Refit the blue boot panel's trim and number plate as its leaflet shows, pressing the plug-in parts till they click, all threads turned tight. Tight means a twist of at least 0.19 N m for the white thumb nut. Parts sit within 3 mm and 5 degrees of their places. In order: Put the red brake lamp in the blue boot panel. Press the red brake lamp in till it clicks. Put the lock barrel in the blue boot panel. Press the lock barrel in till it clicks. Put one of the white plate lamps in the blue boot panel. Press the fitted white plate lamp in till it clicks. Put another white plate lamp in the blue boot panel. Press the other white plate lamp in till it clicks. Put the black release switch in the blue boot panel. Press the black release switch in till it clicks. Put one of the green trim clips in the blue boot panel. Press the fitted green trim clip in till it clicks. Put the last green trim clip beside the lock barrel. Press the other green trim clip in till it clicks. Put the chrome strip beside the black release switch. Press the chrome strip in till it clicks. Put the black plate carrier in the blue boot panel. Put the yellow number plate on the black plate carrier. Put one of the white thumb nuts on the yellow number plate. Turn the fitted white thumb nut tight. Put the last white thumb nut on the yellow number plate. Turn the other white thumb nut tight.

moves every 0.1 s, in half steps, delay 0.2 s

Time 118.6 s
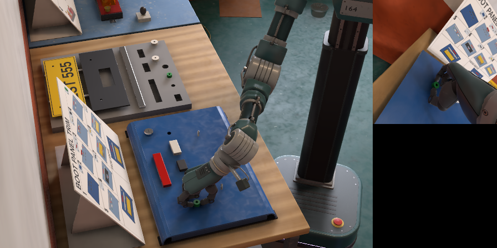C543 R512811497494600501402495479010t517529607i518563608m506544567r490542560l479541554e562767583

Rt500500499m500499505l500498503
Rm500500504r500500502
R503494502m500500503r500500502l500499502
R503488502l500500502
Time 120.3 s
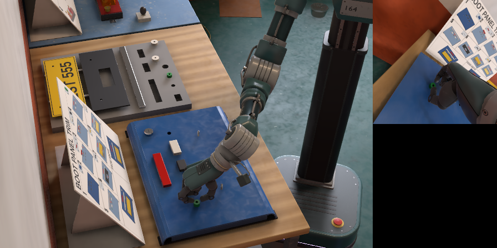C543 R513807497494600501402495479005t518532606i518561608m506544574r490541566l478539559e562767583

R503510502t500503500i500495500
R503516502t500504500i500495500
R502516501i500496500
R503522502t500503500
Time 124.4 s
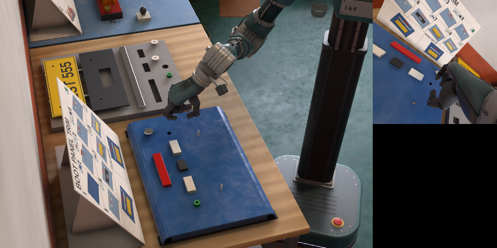C543 R503793567497600501403497476016t517525607i517569608m506544574r490541566l478539559e558776642

R484500614501498498500
R484498614501498498500
R485500613
R484500612500498500500
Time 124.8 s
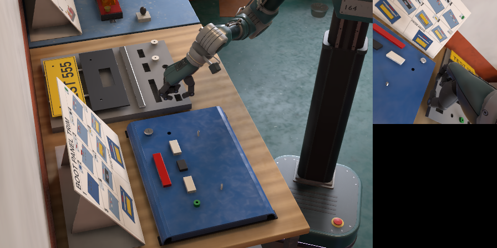C543 R499793592499600500404499473016t517525607i517569608m506544574r490541566l478539559e566770667

R485500610500498500500
R485498610
R485500610
R485506610500500500500
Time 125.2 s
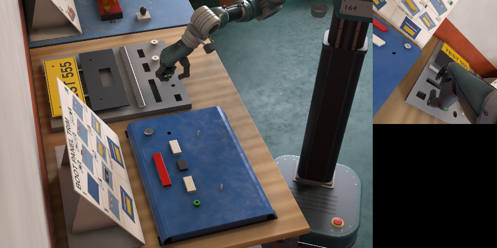C543 R496793614499600500404499472016t517525607i517569608m506544574r490541566l478539559e576763681

R487520599
R488536585
R493550557
R497554532
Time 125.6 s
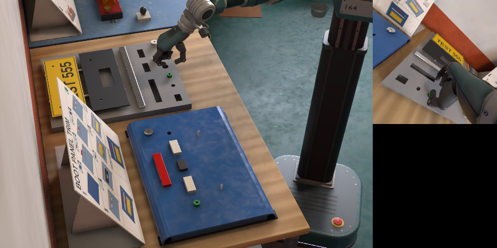C543 R493796633500600500404500472016t517525607i517569608m506544574r490541566l478539559e583757689

R500546510
R500532500
R502516497
hold
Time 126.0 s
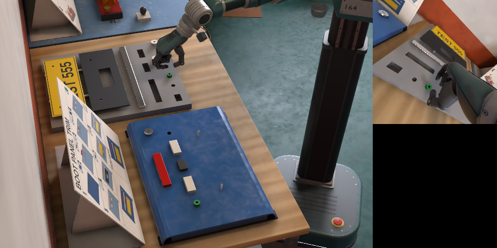C543 R492806639500600500404500472016t517525607i517569608m506544574r490541566l478539559e587756689

hold
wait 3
R501500496
R499500494
hold
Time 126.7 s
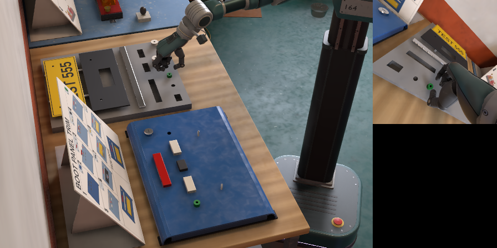C543 R492807639499600500404499472016t517525607i517569608m506544574r490541566l478539559e588757689

hold
hold
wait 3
R503508500
R504518498
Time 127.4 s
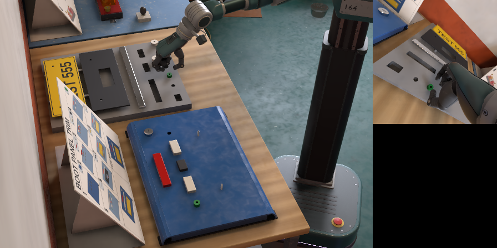C543 R492807639499600500404499472016t517525607i517569608m506544574r490541566l478539559e587757688

R504526498501500498500
R502528497
R501524498
R501518498
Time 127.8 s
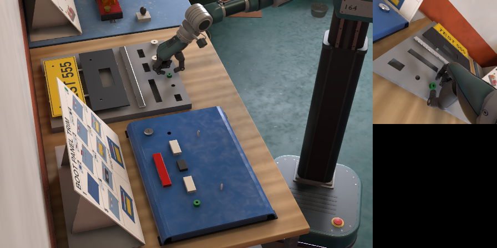C543 R492812639500600500404500472016t517525607i517569608m506544574r490541566l478539559e588758687

R501510498
hold
hold
hold
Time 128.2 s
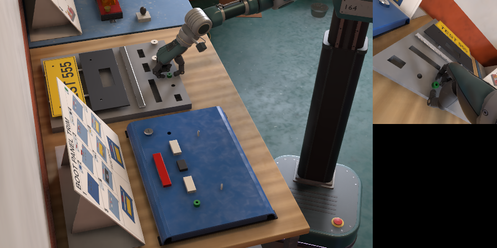C543 R492814639500600500404500472016t517525607i517569607m506544574r490541566l478539559e588759687

R501502498
hold
Ri500500501
Rt500500499i500499500
Rt500503498i500496499m500500498r500500498l501500499
Rt500505498i501494498m500500497r500500497l501500497
Rt500504501i500496501m500500501r500499500l500500501
Ri500497502r500500502
Rt500501501i500497502l500500502
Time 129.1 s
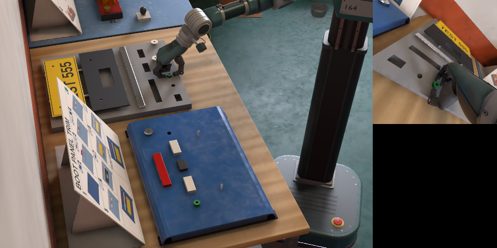C543 R492815639500600500404500472009t517529605i518564606m506544572r490540564l479539558e588759686

Rt500502500i500496501
Rt500503500i500500501
Rt500502500
Rt501501499i501498499m500500499r500500499l501500499
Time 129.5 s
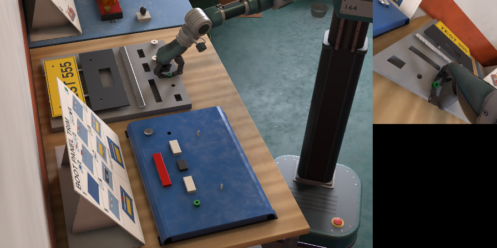C543 R492814639500600500404500472007t517531607i518562608m506543574r490540566l478539560e588759686

Rt501502498i501496498m500500497r500500497l501500497
hold
Rt500503499i500496499m500500497r500500497l501500497
Rm500500497r500500497l501500497
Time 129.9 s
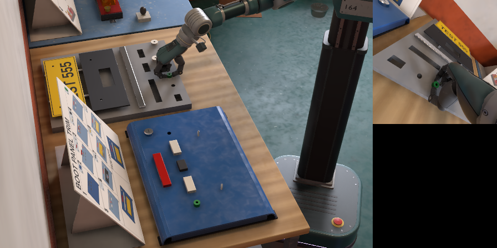C543 R492814639500600500404500472006t518532606i519561607m506544572r490540564l479539558e588759686

Rm500500497
Rt500503499m500500497r500500497l500501498
Rm500500497
R503494500
